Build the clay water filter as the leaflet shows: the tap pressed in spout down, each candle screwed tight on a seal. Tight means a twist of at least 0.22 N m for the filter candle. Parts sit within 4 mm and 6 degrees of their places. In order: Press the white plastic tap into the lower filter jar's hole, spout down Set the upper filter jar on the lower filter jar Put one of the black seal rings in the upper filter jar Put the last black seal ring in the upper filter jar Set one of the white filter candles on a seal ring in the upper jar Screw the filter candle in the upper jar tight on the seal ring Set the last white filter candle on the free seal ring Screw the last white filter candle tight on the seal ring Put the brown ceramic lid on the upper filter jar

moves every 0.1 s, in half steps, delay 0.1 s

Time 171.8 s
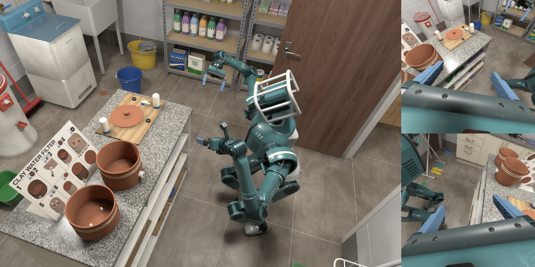C547 R528759581482555418408462495110e596773646 L520736459455555570589528536110e571769389

hold
R500498500 L500498500
R500490500e500490500 L500490500e500490500
R500478500e500478500 L500478500e500478500
R500468500e502466500 L500468500e500468500
R500460500e500460500 L500460500e500460500
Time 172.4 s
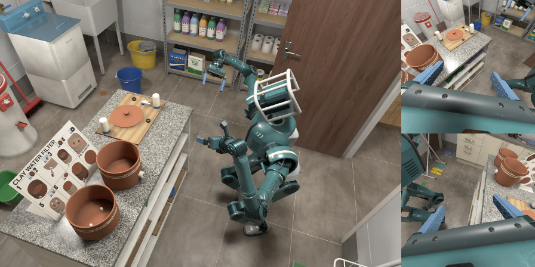C547 R528757581482555418408462495110e596770646 L520734459455555570589528536110e571766389

R500452500e496458499 L500452500e498454502
R500448500e492458500 L500448500e495452503
R500450500e494458501 L500450500e498452502
R500456500e500454500 L500454500e500454500
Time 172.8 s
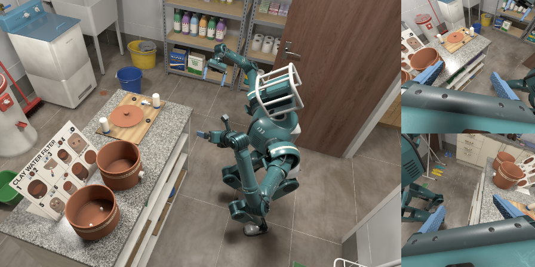C547 R528747581482555418408462495110e595762646 L520724459455555570589528536110e570757389

R500456500e502454500 L500454500e500454500
R500454500e502454500 L500456500e500454500
R500454500e502454500 L500456500e502456498
R500456500e502454500 L500456500e502456500
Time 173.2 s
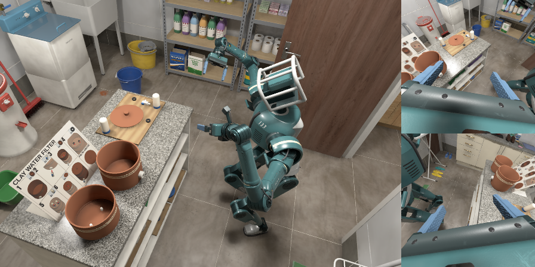C547 R528737581482555418408462495110e595752646 L520713459455555570589528536110e570747389

R500462500e500462500 L500462500e500462500
R500466500e500466500 L500466500e500466500
R500464500e500464500 L500464500e500464500
R500464500e500462500 L500462500e500462500
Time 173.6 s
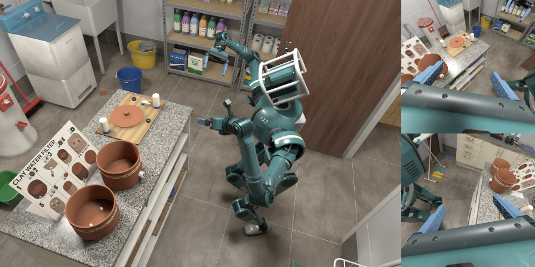C547 R528728581482555418408462495110e595743646 L519705459455555570589528536110e570738389

R500460500e500460500 L500460500e500462500
R500460500e498460500 L500460500e500460500
R500462500e500462500 L500464500e500462500
R500462500e500462500 L500462500e500462500
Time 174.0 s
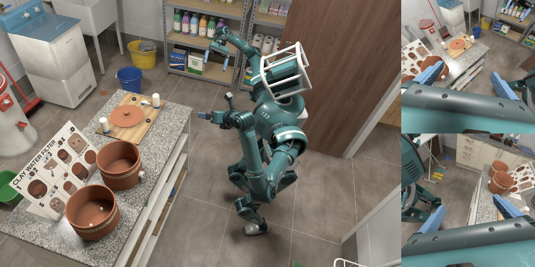C547 R528720581482555418408462495110e595735646 L520696459454555570589528536110e570730389

R500462500e502460500 L500462500e500462500
R500460500e500460500 L500460500e500460500
R500462500e502460500 L500462500e500462500
R500462500e502460500 L500462500e500462498
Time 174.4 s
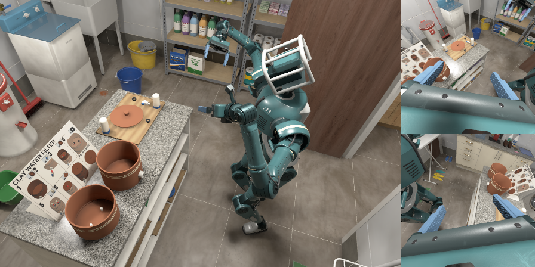C547 R528711581482555418408462495110e595726646 L520688459455555570589528536110e570722389

R500466500e508458500 L500468500e505464497
R500476500e510464500 L500476500e507470495
R500488500e504480501 L500486500e503484496
hold
